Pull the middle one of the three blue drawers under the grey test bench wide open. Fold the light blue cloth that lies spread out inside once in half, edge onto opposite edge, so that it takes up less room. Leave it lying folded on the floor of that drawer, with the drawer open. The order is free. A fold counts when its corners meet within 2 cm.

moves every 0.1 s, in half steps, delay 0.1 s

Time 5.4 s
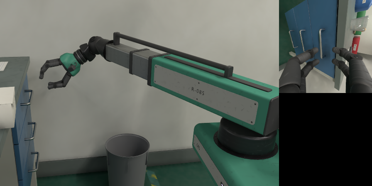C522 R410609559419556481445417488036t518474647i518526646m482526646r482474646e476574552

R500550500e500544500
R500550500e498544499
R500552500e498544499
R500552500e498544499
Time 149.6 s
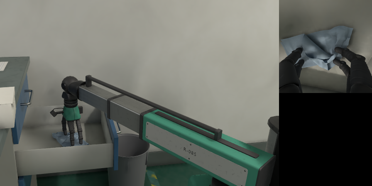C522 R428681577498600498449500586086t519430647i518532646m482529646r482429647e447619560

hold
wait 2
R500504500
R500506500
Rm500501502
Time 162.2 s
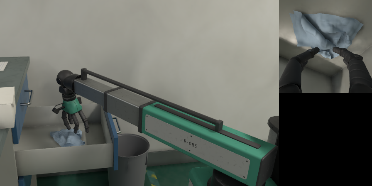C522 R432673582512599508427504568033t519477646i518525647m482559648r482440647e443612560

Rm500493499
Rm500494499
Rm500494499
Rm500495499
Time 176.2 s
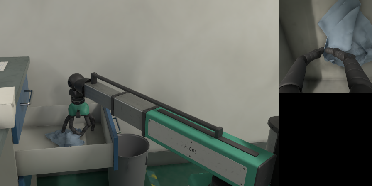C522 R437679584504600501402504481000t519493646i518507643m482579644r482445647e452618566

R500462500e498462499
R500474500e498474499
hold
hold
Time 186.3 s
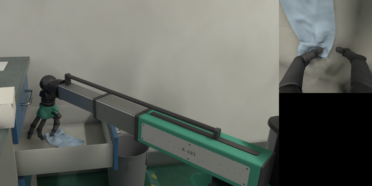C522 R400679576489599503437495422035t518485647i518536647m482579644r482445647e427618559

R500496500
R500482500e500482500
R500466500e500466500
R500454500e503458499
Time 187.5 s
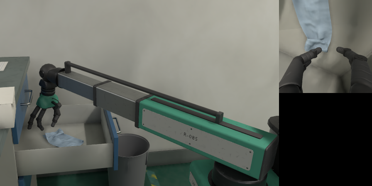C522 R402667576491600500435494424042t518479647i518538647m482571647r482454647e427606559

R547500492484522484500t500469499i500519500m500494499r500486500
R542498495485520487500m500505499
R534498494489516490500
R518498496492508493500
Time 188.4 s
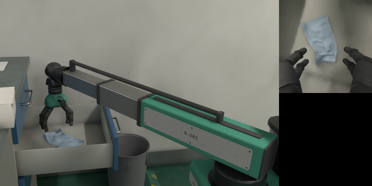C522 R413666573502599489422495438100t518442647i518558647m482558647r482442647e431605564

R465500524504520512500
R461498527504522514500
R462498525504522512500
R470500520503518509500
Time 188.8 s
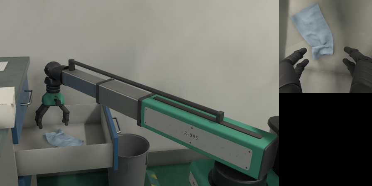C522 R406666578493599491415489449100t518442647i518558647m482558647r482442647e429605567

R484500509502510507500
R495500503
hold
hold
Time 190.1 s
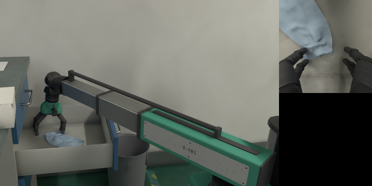C522 R402679581487599494411486457100t518442647i518558647m482558647r482442647e428617568

hold
hold
R500498500
R500490500e501490503
R500474500e500474500
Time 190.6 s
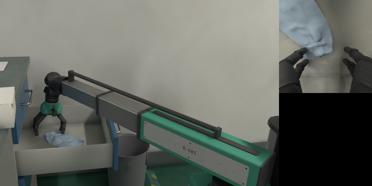C522 R402678581487599494411486457100t518442647i518558647m482558647r482442647e428617568

R500464500e500464500
R500466500e500466500
R500478500e500478500
hold
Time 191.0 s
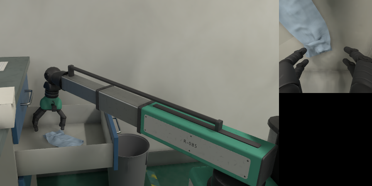C522 R402672581487599494411486457100t518442647i518558647m482558647r482442647e428611568

hold
hold
hold
Rt500512500i500492500m500491500r500509500
Rt500529500i500482501m500482501r500518501
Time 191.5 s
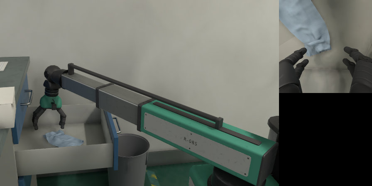C522 R402671581487599494411486457099t518443647i518557647m482558647r482442647e428610568

Rt500528500m500485502r500518501
Rt500522499i500486501m500487501r500518499
Ri500487501m500488501r500512499
Rt500505500i500488501m500488501
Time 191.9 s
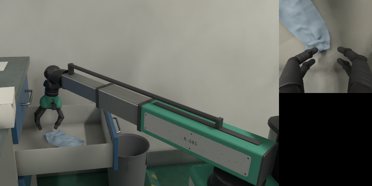C522 R402671581487599494411486457048t518475647i518539648m482539648r482464647e428610568

Rt500501500i500488500m500488501r500503500
Ri500487499m500488500
Ri500487499m500487499
Ri500488499m500487498
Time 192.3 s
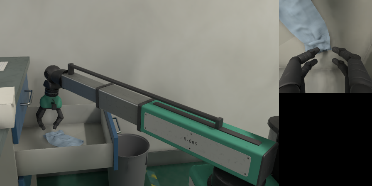C522 R402671581487599494411486457030t518477646i518523648m482525649r482468647e428610568

Ri500490499m500487498
hold
R502500501
R508502501502494494500
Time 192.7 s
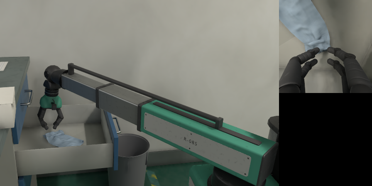C522 R402671581487599494411486457019t518477646i518512647m482511647r482469647e428610568

R516502501503486491500
R522502503502478488500
R526502504503476486500
R522502503504478487500
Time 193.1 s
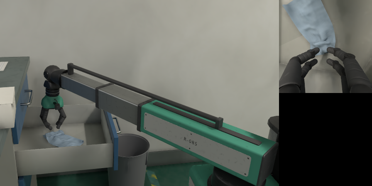C522 R406671581495600495416493446018t518477646i518511647m482510647r482469647e428610568

R519500500504482489500
R511500499503490492500
R504500501
hold
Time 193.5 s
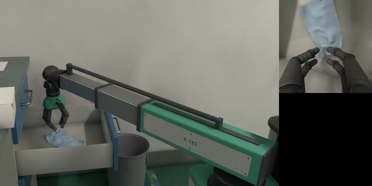C522 R409672582502600497422500437018t518477646i518511647m482510647r482469647e427610567

hold
hold
R500510500e499510502
R500526500e499526502
R500540500e499538502
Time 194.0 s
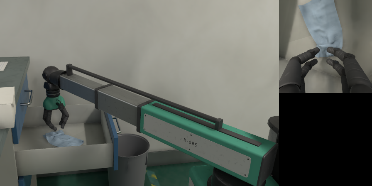C522 R409673582502600497422500437018t518477646i518511647m482510647r482469647e427611567

R500542500e497542501
R500534500e497534501
hold
hold
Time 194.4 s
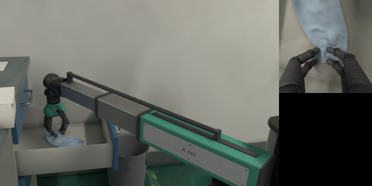C522 R410681582502600497422500437018t518477646i518511647m482509646r482469646e427619567

R498502499498500499500
hold
hold
Ri500509499m500509500
Ri500511501m500511501
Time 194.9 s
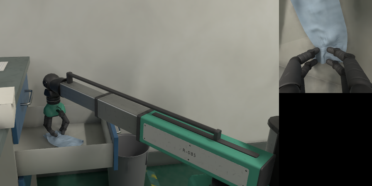C522 R409681582503600497422500437018t518477646i518511647m482508646r482469646e427619567

Ri500512501m500512501
Ri500514501m500514502
Ri500513501m500514502
Ri500514501m500515502
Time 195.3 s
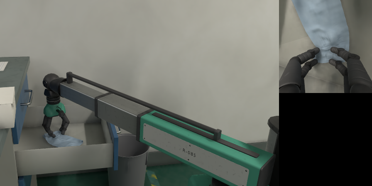C522 R410681582503600497422501437030t518477646i518523647m482518646r482469646e427619567

Ri500514500m500515502
Ri500514500m500515502
Ri500513499m500515501
Rm500516501
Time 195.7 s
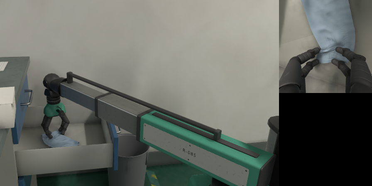C522 R409681582502600497422500437044t518477646i518537647m482525646r482474646e427619567

Rm500516501
Rm500515501
Rm500513501
hold
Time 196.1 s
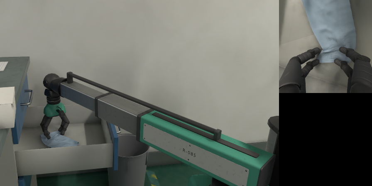C522 R409681582502600497422500437052t518477646i518545646m482533646r482474646e427619567

hold
R500496500
R500482500r500495501e497482501
R500464500e497466501
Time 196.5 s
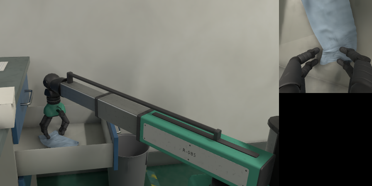C522 R409680582502600497422499437052t518477646i518546646m482542646r482470647e427619567

R500452500r500499500e497456501
R500448500r500501499e497456501
R500450500e500456500
R500458500r500501500e500458500
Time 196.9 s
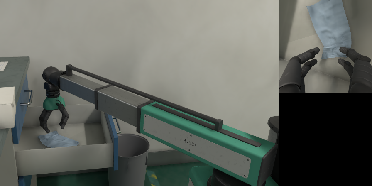C522 R409672582503600497422500437052t518477646i518546646m482544647r482468647e427610567

R500474500e500474500
hold
hold
hold
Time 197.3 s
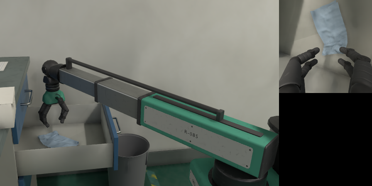C522 R409666582503600497422500437052t518477646i518546646m482544647r482469647e427604567

hold
Rt500487500i500510500m500512500r500487500
Rt500472502i500508501m500508501r500482501
Rt500472500i500507501m500507501r500482500
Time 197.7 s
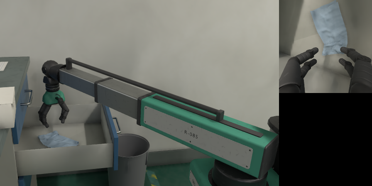C522 R409666582503600497422500437065t518469647i518550647m482550647r482463647e427604567

Rt500479499i500506501m500505501r500484499
Rt500485499i500506501m500505501r500487499
Rt500490500i500506501m500506501r500490500
Rt500492500i500506500m500506500r500492500
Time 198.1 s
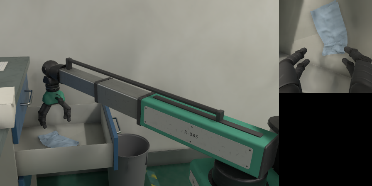C522 R409666582503600497422500437103t518440647i518559648m482557648r482443647e427604567

Rt500493500i500507500m500506500r500493500
Rt500496500i500507499m500506500
Rt500500499i500507499m500506500
Ri500507498m500506499
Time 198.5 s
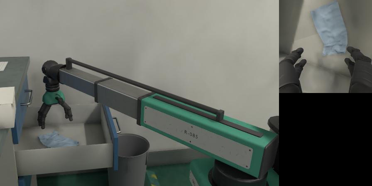C522 R409666582503600497422500437119t518433647i518567648m482565648r482435647e427604567

Rt500501500i500507499m500507499
R502500501i500506499m500506499
R511500497502504501500i500504499m500504499
R525500496502510501500
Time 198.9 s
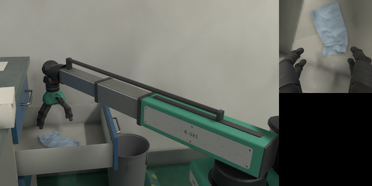C522 R410666582503600497422500437126t518434647i518576646m482573647r482435647e427604567

R536500493503514503500
R542500493503514503500
R540500492503512503500
R529500495504510501500
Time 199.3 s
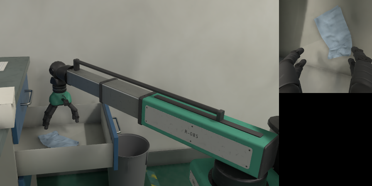C522 R418666580500600499416500445126t518434647i518577645m482574647r482435647e435604565

R516500497502506501500
hold
hold
hold
R500498500
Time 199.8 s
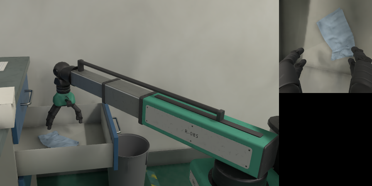C522 R421666580500600500414500449126t518434647i518577645m482574647r482435647e439604563

R500488500e500488500
R500472500e500472500
R500458500e500460500
R500448500e500456500
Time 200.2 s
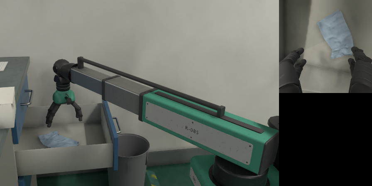C522 R421662580500600500414500449126t518434647i518577645m482574647r482435647e439601563

R500442500e500456500
R500442500e500456500
R500442500e500458500
R500442500e500456500
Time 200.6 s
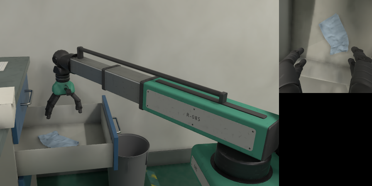C522 R421652580500600500414500449126t518434647i518577645m482574647r482435647e439591563

R500442500e500456500
R500444500e500456500
R500444500e500456500
R500444500e500456500
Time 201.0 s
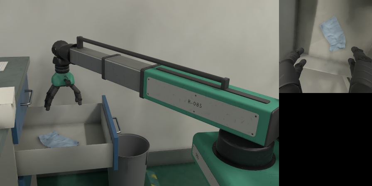C522 R421642580500600500414500449126t518434647i518577645m482574647r482435647e439581563

R500452500e500456500
R500466500e500466500
R500484500e500484500
hold
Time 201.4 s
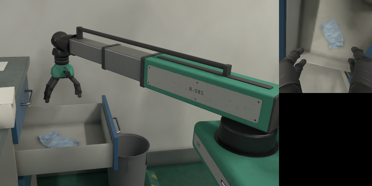C522 R421633580500600500414500449126t518434647i518577645m482574647r482435647e439572563

hold
hold
hold
hold
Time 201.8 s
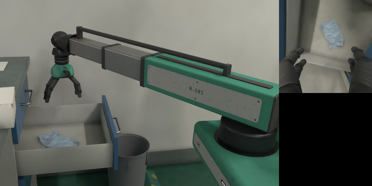C522 R421633580500600500414500449126t518434647i518577645m482574647r482435647e439572563

hold
hold
hold
hold
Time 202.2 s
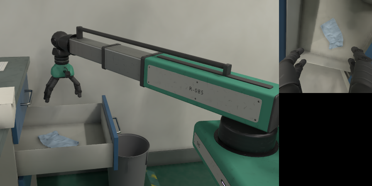C522 R421633580500600500414500449126t518434647i518577645m482574647r482435647e439572563

done
